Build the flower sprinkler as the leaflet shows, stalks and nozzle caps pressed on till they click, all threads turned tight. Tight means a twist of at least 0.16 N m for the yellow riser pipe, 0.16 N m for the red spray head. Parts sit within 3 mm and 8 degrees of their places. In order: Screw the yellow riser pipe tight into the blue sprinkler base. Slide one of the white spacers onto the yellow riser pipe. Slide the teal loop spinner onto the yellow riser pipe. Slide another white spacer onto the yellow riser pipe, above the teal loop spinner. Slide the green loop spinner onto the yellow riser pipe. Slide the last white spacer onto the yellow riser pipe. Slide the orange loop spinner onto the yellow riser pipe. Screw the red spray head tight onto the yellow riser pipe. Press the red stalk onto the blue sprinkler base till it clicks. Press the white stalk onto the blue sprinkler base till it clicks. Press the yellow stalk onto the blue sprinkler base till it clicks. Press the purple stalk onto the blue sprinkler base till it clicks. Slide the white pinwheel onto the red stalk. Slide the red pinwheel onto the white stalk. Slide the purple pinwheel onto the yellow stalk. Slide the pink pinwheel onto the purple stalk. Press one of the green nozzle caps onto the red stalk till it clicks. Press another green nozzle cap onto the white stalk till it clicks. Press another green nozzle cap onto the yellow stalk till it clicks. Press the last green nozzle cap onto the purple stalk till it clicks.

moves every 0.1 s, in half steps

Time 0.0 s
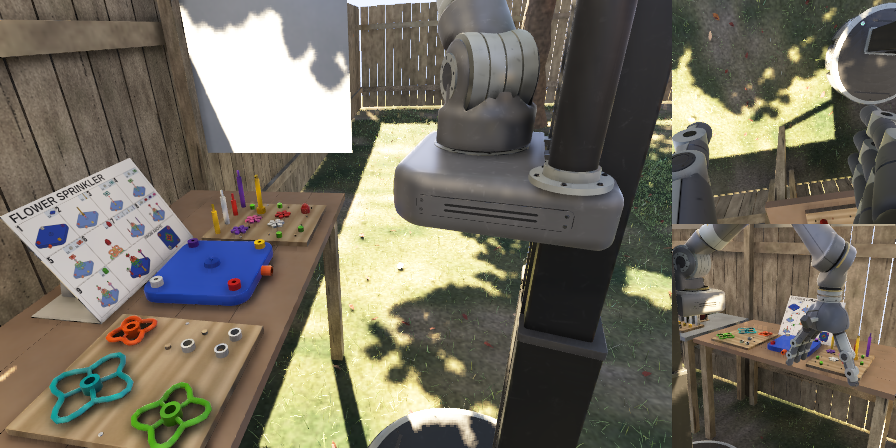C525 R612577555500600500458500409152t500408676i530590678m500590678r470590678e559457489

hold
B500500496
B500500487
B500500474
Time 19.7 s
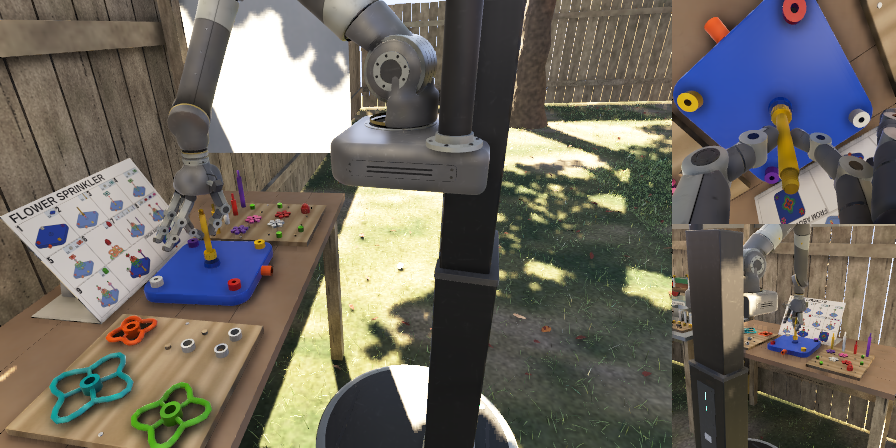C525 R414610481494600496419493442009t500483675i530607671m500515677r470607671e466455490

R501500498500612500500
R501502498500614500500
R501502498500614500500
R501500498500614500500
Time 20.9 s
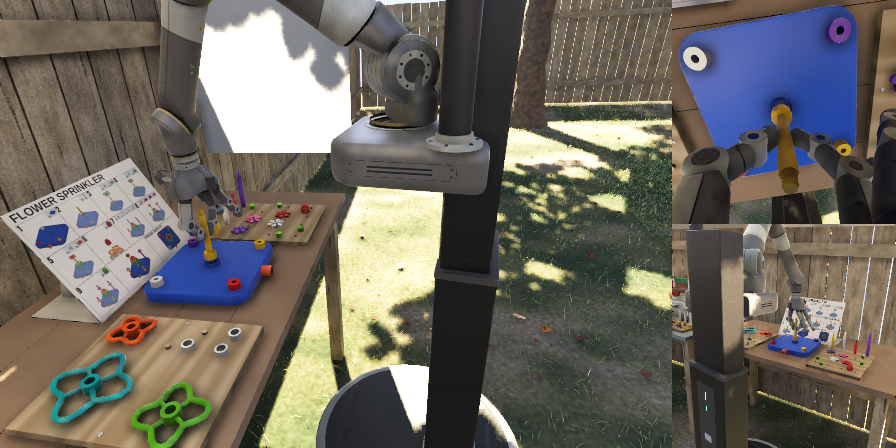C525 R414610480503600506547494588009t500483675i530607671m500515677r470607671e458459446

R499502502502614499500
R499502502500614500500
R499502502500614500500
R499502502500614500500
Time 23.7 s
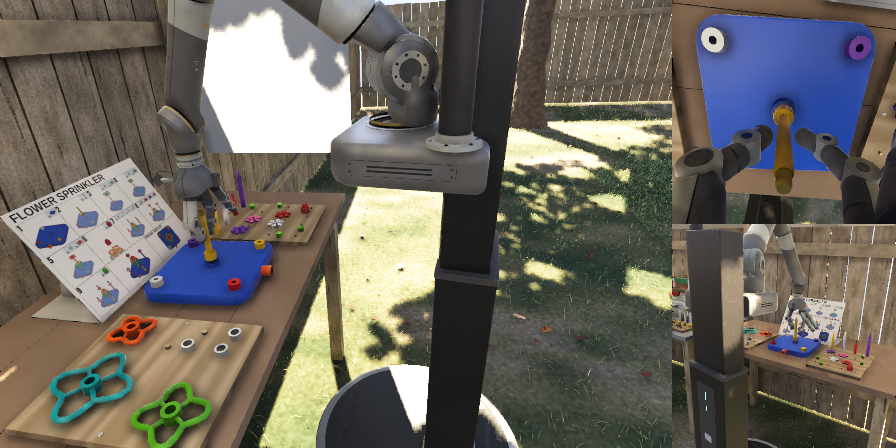C525 R414610481500600500504500600024t500476676i530620661m500522678r470621660e458457454

R499498502500392500500i500505496r500504496
R500498500500392500500i500503497r500504496
R501500498498394499500i500505496r500503497
R500502500498394499500
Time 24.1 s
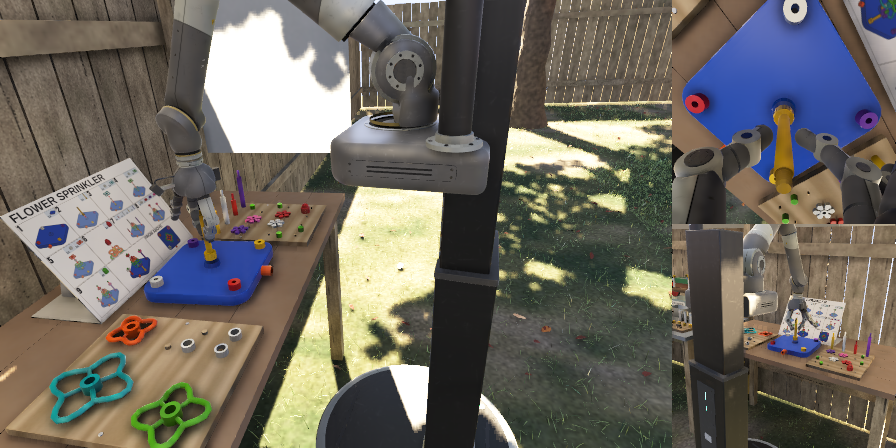C525 R414610481500600500429500570024t500476676i530623658m500522678r470620661e460455464

R499500502500392500500
R500498500500394500500r500503497
R501500498500394500500r500503497
R501500498500394500500r500503497
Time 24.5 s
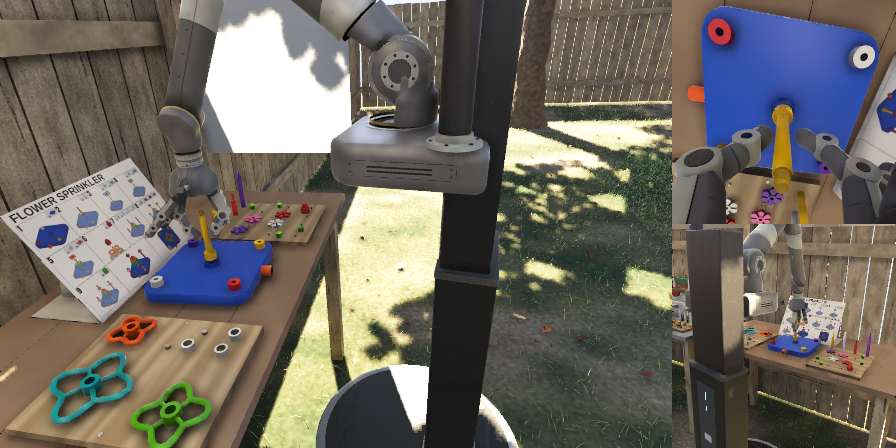C525 R413610481500600500400500494024t500476676i530625657m500522678r470618663e461454474

R501500498498394499500r500507494
R500500500501392498500
R502500501500394500500r500508493
R502500499500394500500r500503497
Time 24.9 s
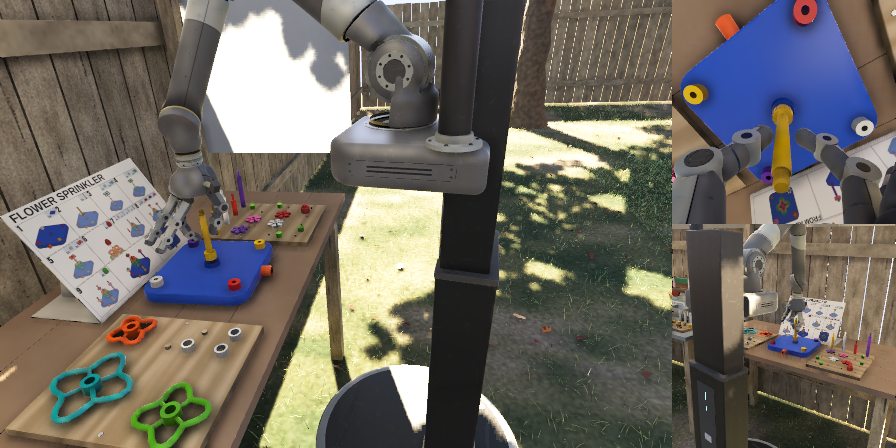C525 R413610480500600500438500422024t500476676i530625657m500522678r470625657e463455483

R502500501500392500500
R500500500500394500500
R500500500500394500500
R502500501500392500500
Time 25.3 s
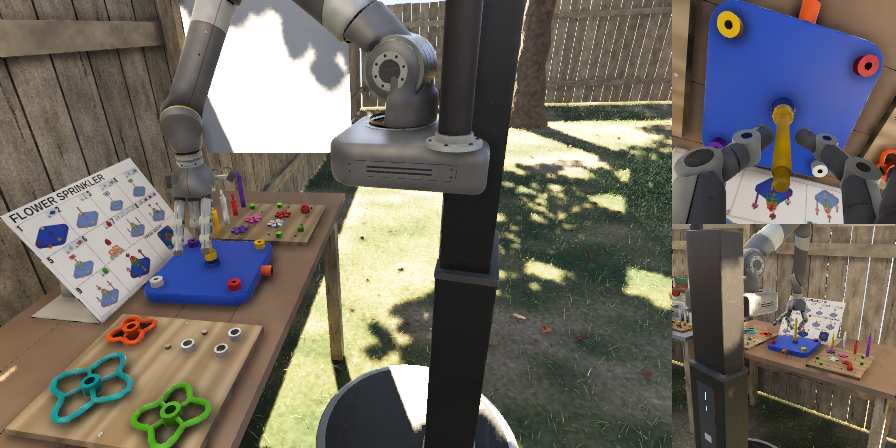C525 R414610480500600500517500401024t500476676i530625657m500522678r470625657e465457492

R502500501500392500500
R502502501500394500500
R500500500500394500500
R500500500500400500500
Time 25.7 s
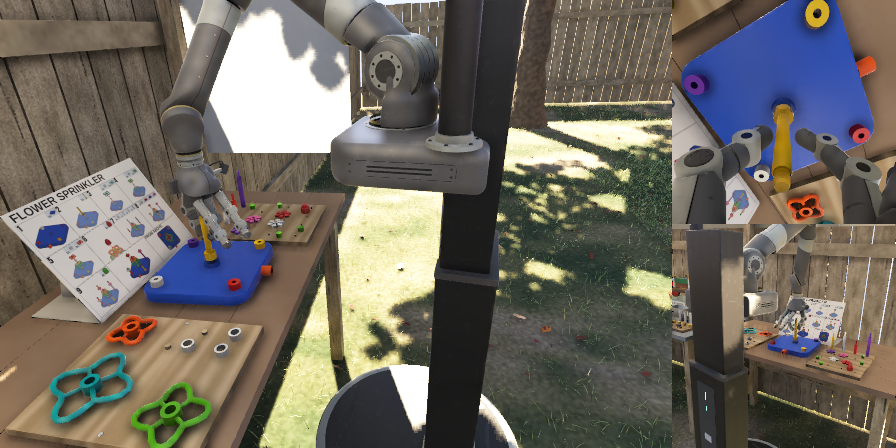C525 R414610480500600500584500446024t500476676i530625657m500522678r470625657e467460501

R500500500500440500500
R500500500500482500500
R500500500
hold
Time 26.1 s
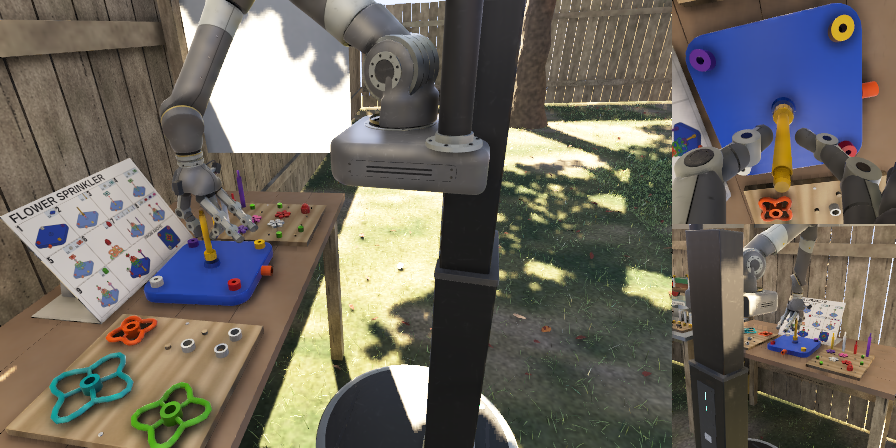C525 R414610480500600500592500461024t500476676i530625657m500522678r470625657e468461503

hold
hold
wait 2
R501500502
hold
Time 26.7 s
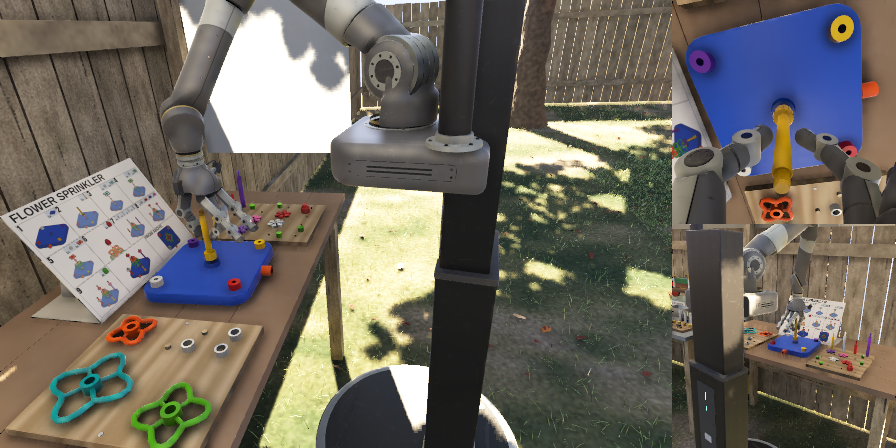C525 R414610481500600500592500461024t500476676i530625657m500522678r470625657e468461503

R500500500
hold
Rt500505500m500495500
R500502500
Rt500505500m500495500
Rt500505500m500495500
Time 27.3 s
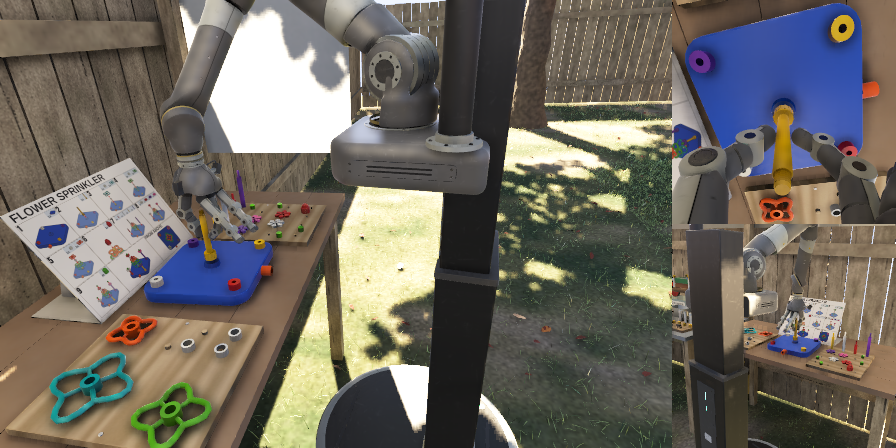C525 R414610481500600500592500461015t500479676i530625657m500518678r470625657e468461503

Rt500500499m500495500
Rt500501500m500499500
R502500501500508500500t500512496i500497503m500484493r500496503e498498491
R500500500500522500500t500523490i500493506m500469483r500493506e494490476
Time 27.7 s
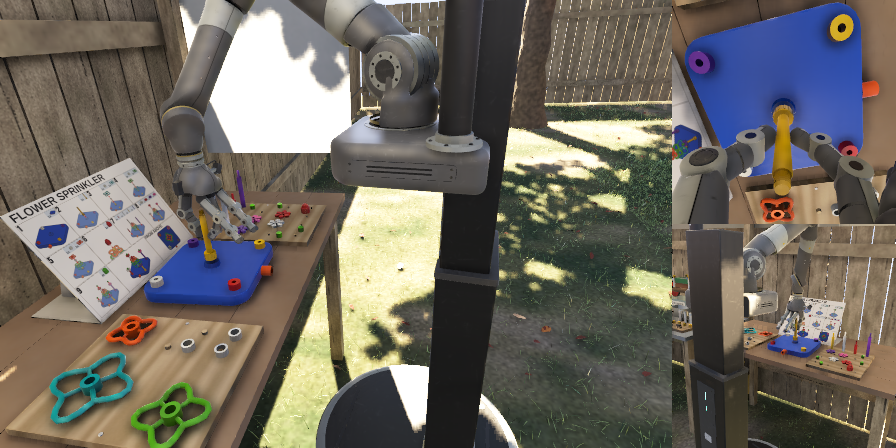C525 R414610481500600500591500458012t500480676i530624657m500515678r470624657e467461502

R500500500500532500500t500530484i500493506m500459474r500493506
R500500500500536500500t500529485i500492506r500492506
R500498500500536500500t500529485i500492506m500459475r500492506
R500498500500536500500i500492506r500492506
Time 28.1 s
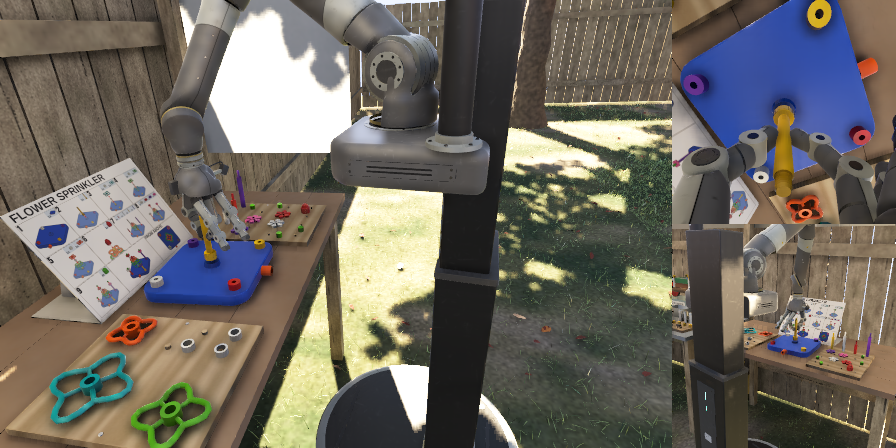C525 R414610481500600500577500436009t500483675i530615665m500515677r470614665e466459498

R501498498500546500500i500492505r500492505
R501498498500578500500i500492505r500492505
R500498500500604500500i500493504r500492505e489486456
R500498500500614500500i500492504r500492505
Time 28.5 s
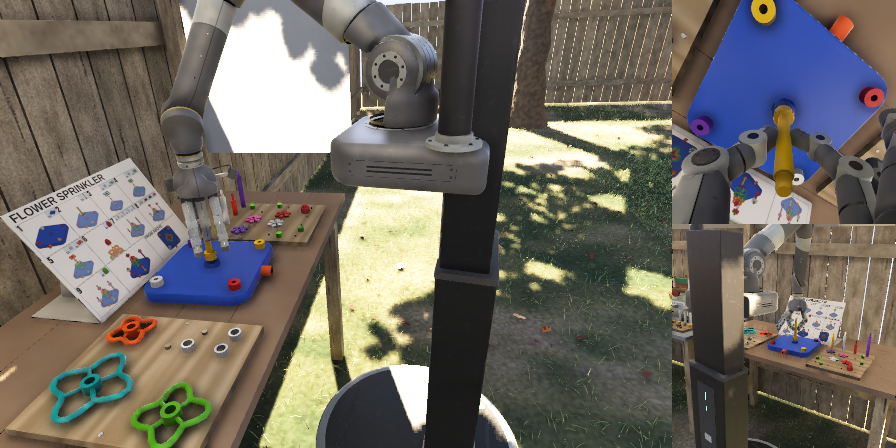C525 R414611481500600500530500404009t500483675i530605671m500515677r470605671e465457492

R500498500500614500500r500492504
R500498500500614500500i500494503r500495502
R500498500500614500500i500494503r500497501
R500498500501616498500r500497501
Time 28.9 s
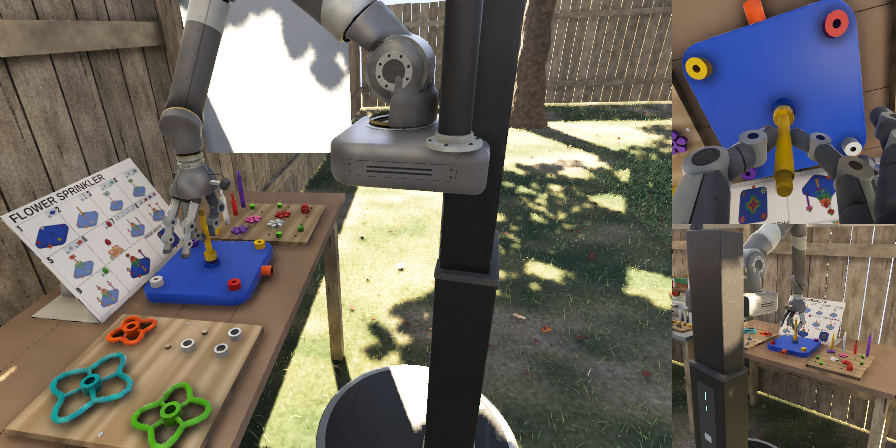C525 R414611481500600500454499411009t500483675i530599675m500515677r470597675e463455483

R499498502501616498500
R499498502502614501500
R499498502502614501500
R499498502500614500500
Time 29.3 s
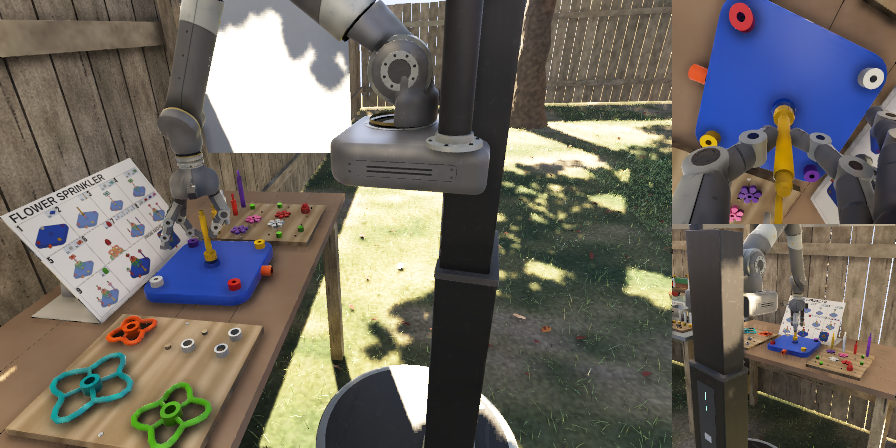C525 R414611481500600500400500492009t500483675i530595676m500515677r470595676e461455473

R499498502500614500500
R501498502500614500500
R501500502500616500500
R501500502501614498500
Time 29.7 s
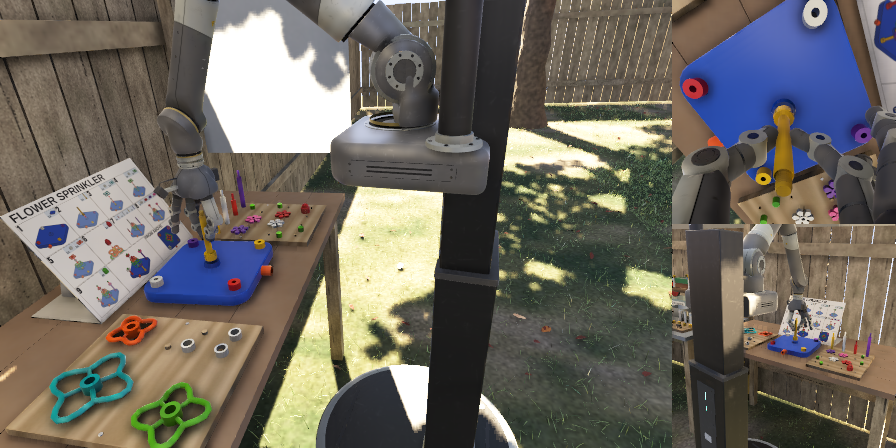C525 R414611481500600500431500573009t500483675i530595676m500515677r470595676e459455464

R501498502501614498500
R501498502500614500500
R503500503502614501500
R503500503500614500500
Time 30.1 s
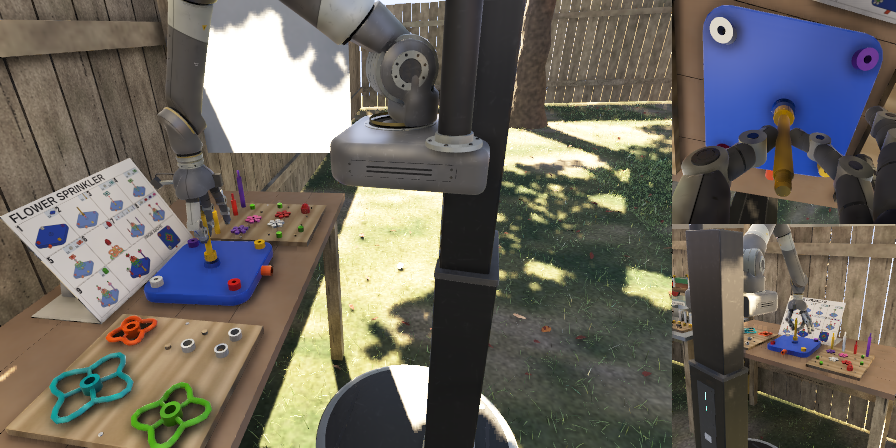C525 R414611481500600500502500600009t500483675i530595676m500515677r470595676e457458452

R503498503500614500500
R504500501501614498500
R504500501501614498500
R504498501500614500500
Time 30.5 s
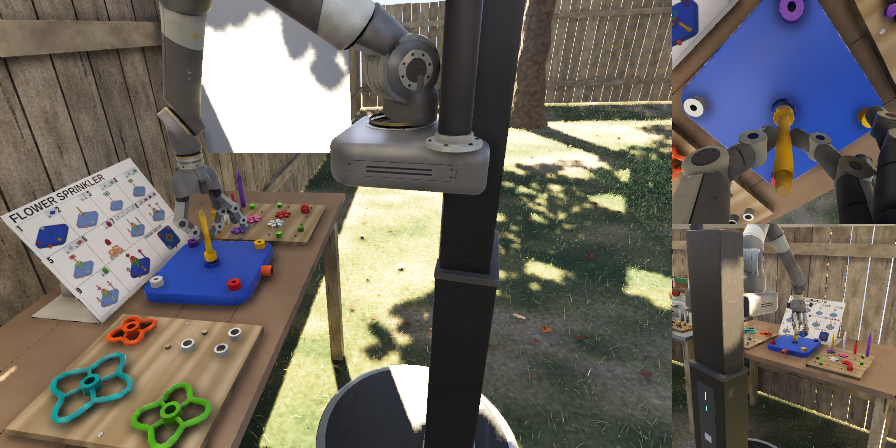C525 R414611481500600500585500552009t500483675i530595676m500515677r470595676e456463439

R504500501500614500500
R502500501500616500500
R502498501501614498500
R502498501501612498500
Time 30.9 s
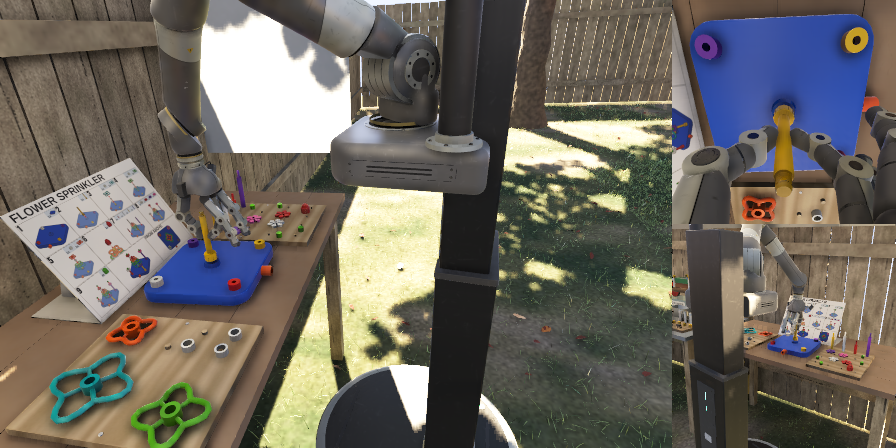C525 R414611481500600499594500466009t500483675i530595676m500515677r470595676e455470427

R502500501502600501500
R502498501502556501500
R500498500500516500500
hold
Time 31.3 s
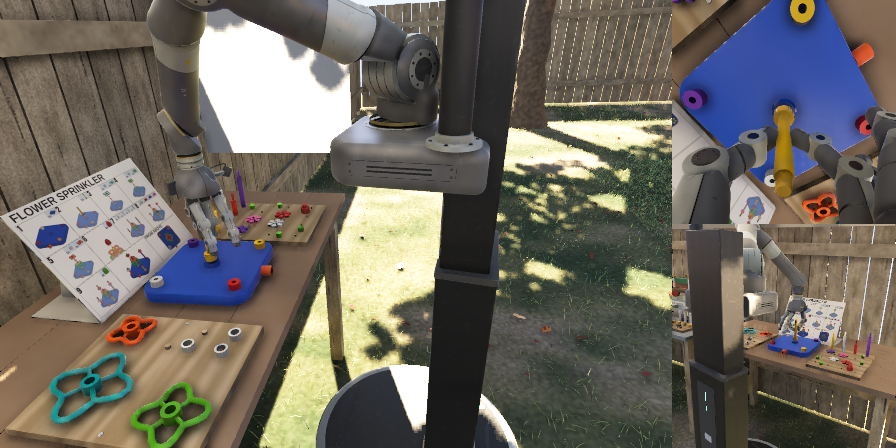C525 R414611481500600500568500427009t500483675i530595676m500515677r470595676e455475421

hold
hold
hold
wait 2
R500496500t500520491m500469485
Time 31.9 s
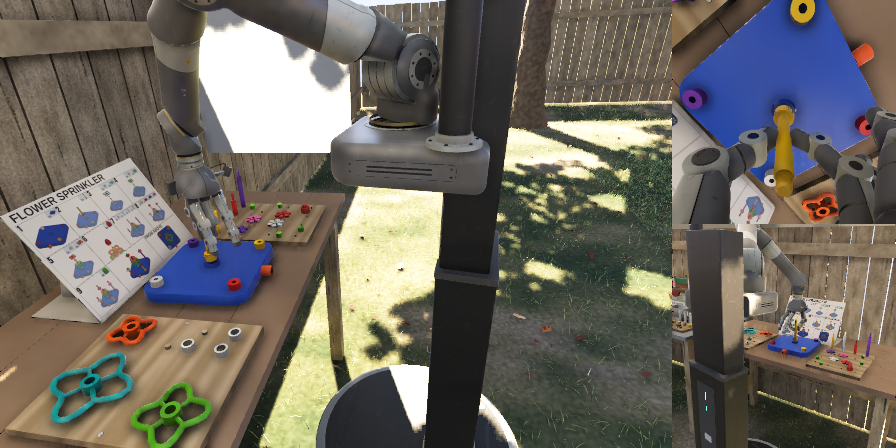C525 R414611481500600500569500427009t500483675i530595676m500515677r470595676e455475421

R502494501t500506498m500490497
Rt500499500m500501500
R500496500500494500500t500498500m500502500
R502498501500454500500t500497499m500503499
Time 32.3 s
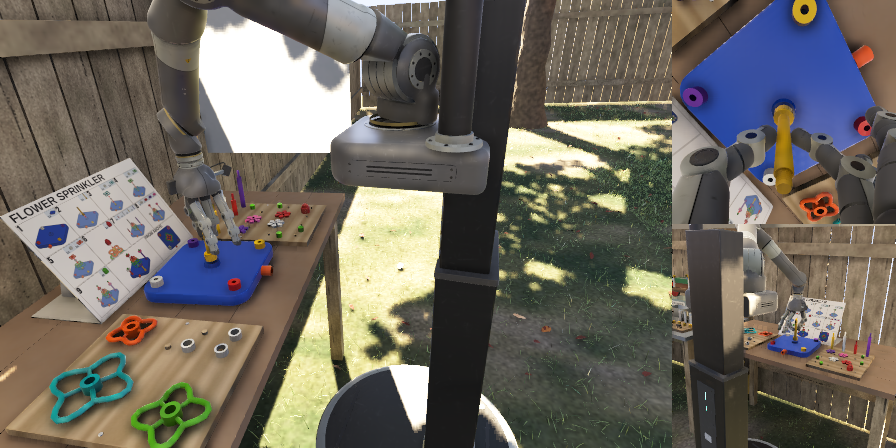C525 R414611481500600500573500432015t500480676i530595676m500518678r470595676e455475421

R501498502500412500500t500496499i500502499m500504499r500502499
R501498502500394500500t500496500i500515492m500504500r500515492
R500500500500392500500i500517491r500517491
R500500500500392500500i500516490r500516490
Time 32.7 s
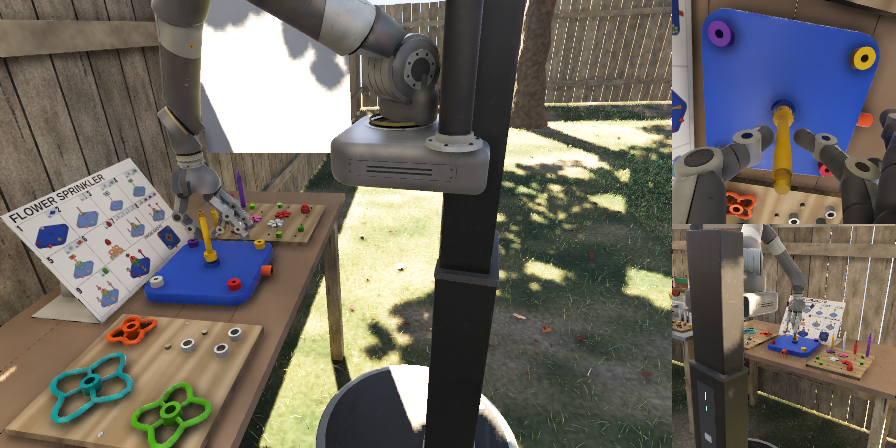C525 R414611481500600500600500506022t500476676i530609669m500521678r470609669e456467431

R500500500500392500500i500514490r500515489
R502500501498392499500i500512490m500501500r500513490
R500498500498394499500i500509492
R498498501500394500500i500505495
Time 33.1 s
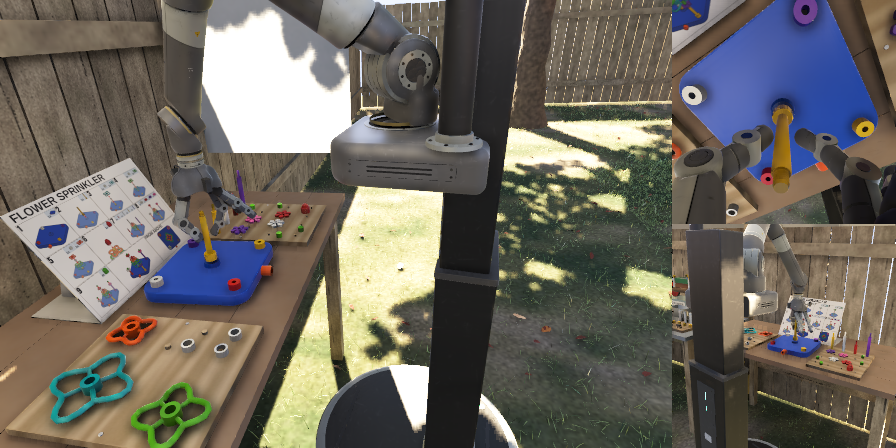C525 R414610481500600500562500578023t500476676i530622659m500522678r470623658e457461443

R500500500500394500500r500502498
R500500500500392500500i500502499r500501499
R500500500500392500500
R500500500498394499500
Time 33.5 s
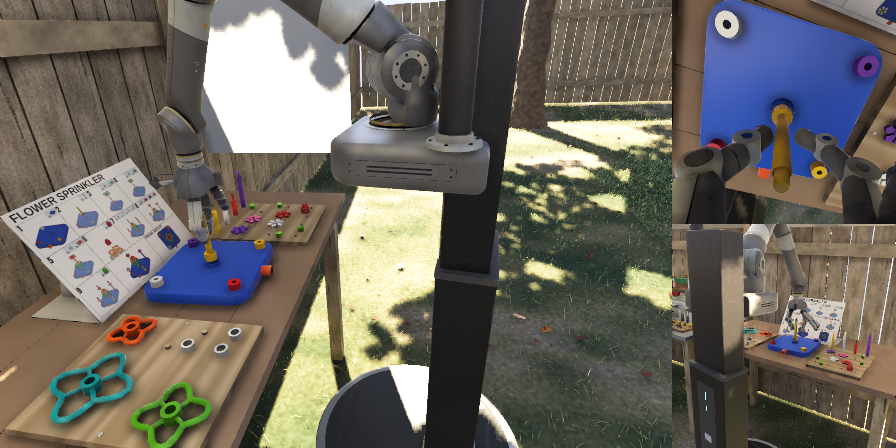C525 R414611481500600500483499599023t500476676i530625656m500522678r470624657e458457454

R500500500498394499500
R499498502500392500500
R500498500500392500500
R501500498500394500500
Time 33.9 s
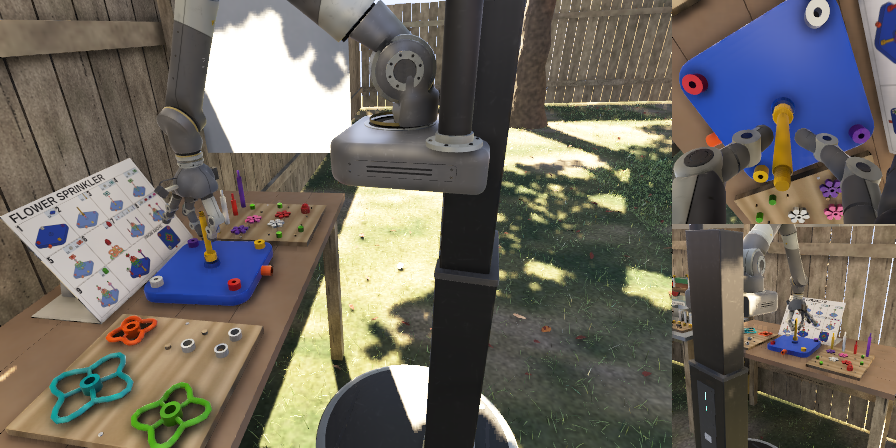C525 R414610481500600500415499553023t500476676i530625657m500522678r470624657e459455464

R500500500500394500500
R500500500499394498500
R501500498499394498500
R501500498500394500500
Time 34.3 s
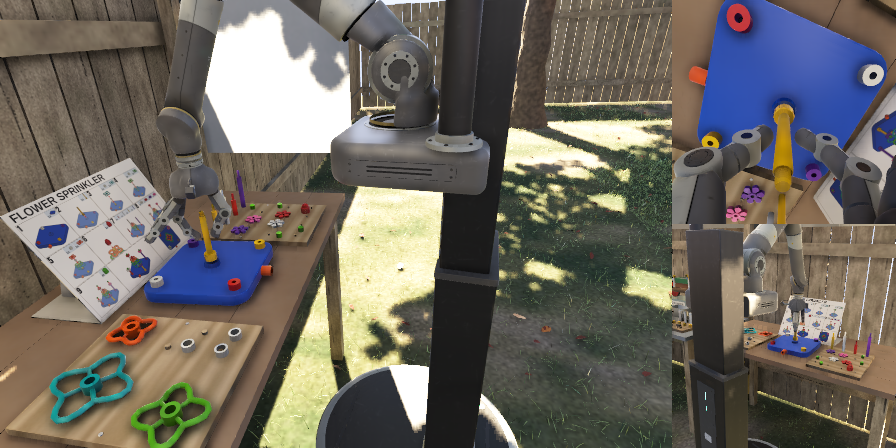C525 R414610481500600500404500473023t500476676i530625657m500522678r470624657e461455474

R500500500499394502500
R502500501500394500500
R502500501500394500500
R500500500500392500500
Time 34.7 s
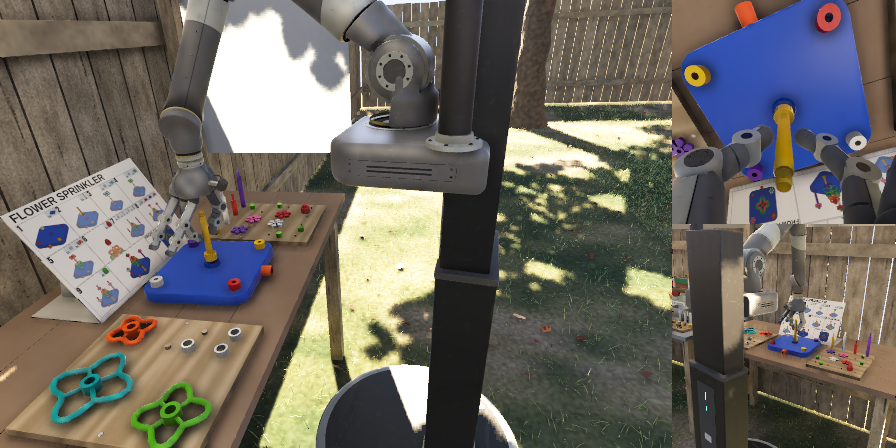C525 R414610481500600500455500411023t500476676i530625657m500522678r470624657e463455483

R502500501500392500500
R502500501500394500500
R502500501500394500500
R500500500500394500500e507510535
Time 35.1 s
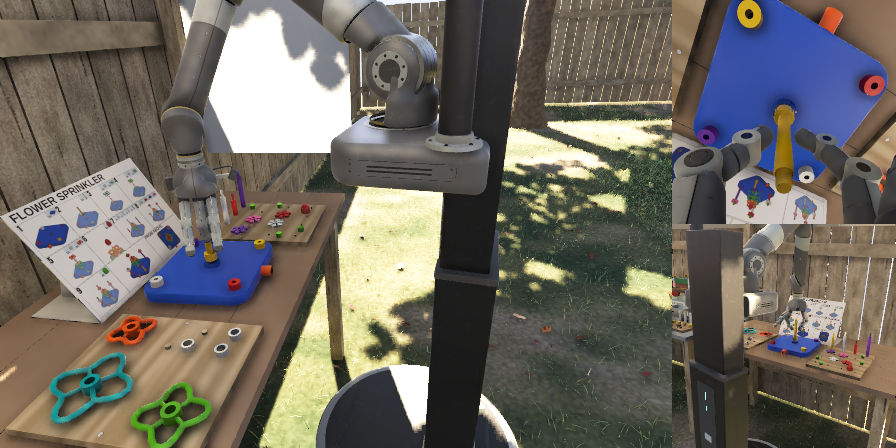C525 R414610481500600500527500404023t500476676i530625657m500522678r470624657e465457492

R500500500501394498500
R500500500500392500500
R500500500498400499500
R502500501500440500500
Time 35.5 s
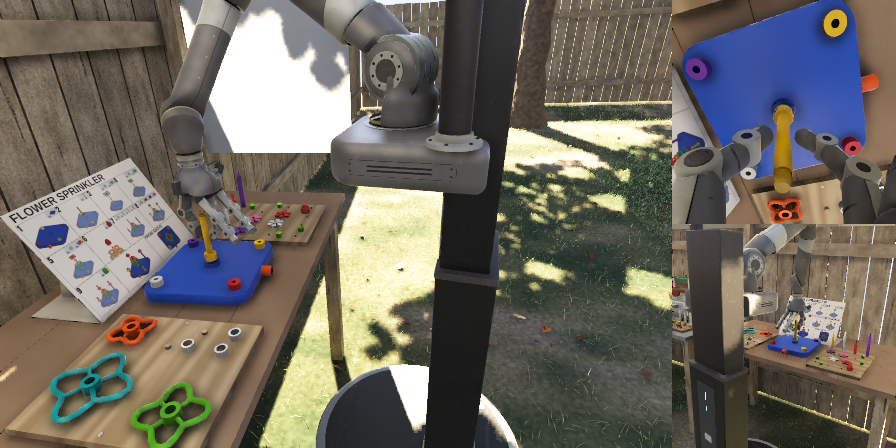C525 R414610481500600500591500458023t500476676i530625657m500522678r470624657e467460500

R500500500500480500500
hold
hold
hold
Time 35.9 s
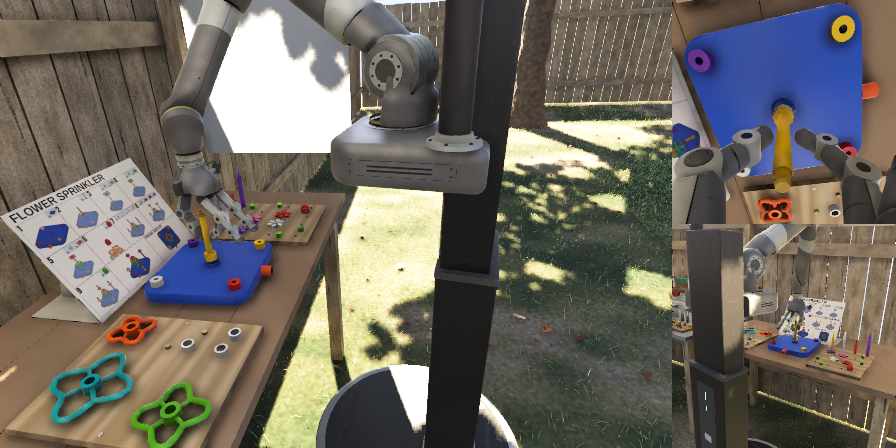C525 R414610481500600500592500461023t500476676i530625657m500522678r470624657e467460501

hold
R500502500t500504500m500496500
hold
Rt500505500m500496500
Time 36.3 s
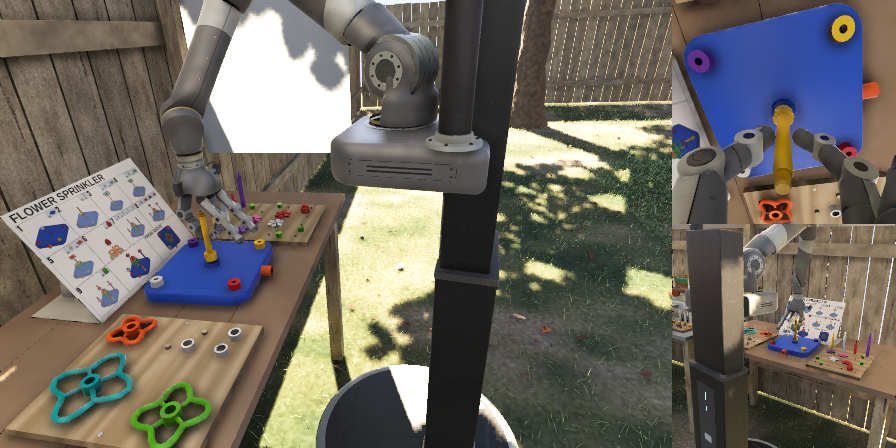C525 R414611481500600500592500461017t500479676i530625657m500519678r470624657e467460501

Rt500504500m500496500
Rt500499500m500496500
R502500501500508500500t500499500m500496500
R502502501500548500500t500506498m500493497r500499501
